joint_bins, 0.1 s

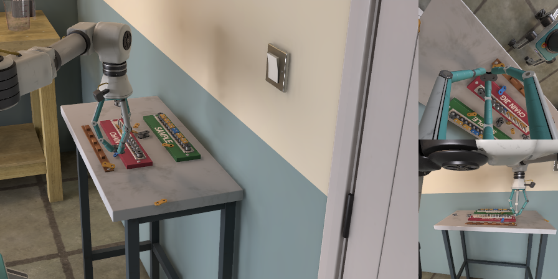R joints 90 82 -85 130 91 -92 -55, 430 -384 70, 0 0 -100, -23 97 0, 18, tips 0 -13 199, 12 7 199, -16 9 200. Torso joints 342. Base. Camera 13 -1834 756, 39 83 -40, 91 -41 3

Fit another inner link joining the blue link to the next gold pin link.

132 120 124 127 129 128 150 4 128 128 128 128 128 128 128 128 128 129 128 128 128
